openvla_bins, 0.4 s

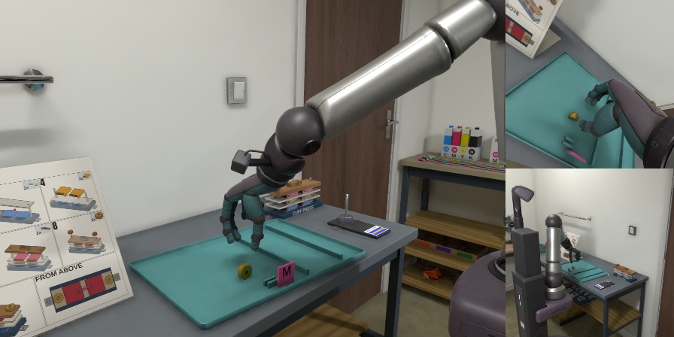R -16 129 724, 0 98 21, -70 -15 70, 38, tips 15 20 125, 23 74 126, 6 74 125, -10 41 66, -21 39 60. Base. Camera 355, 0 -98 -21

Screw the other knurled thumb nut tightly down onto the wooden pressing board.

128 136 127 128 128 128 102 128 128 128 128 128 128 128 128 128 128 128 128 128 128 128 128 128 128
